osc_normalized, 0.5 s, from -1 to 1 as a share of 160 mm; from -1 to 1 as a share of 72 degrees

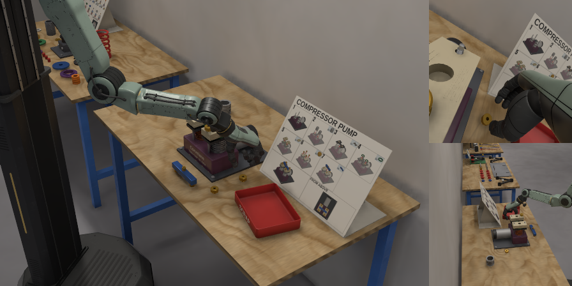R 650 124 82, 0 0 -100, 81 59 0, 38, tips 19 27 149, 31 85 150, 8 85 150, -13 48 80. Base. Camera 1029 -1315 1103, -27 80 -54, 95 31 -1

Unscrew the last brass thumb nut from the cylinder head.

[-0.009, 0.002, 0.355, 0.004, -0.002, -0.278, 0.33, 0.000, 0.000, 0.000, 0.000, 0.000, 0.000, 0.000, 0.000, 0.000, 0.000, 0.000, 0.000, 0.000, 0.000, 0.000]
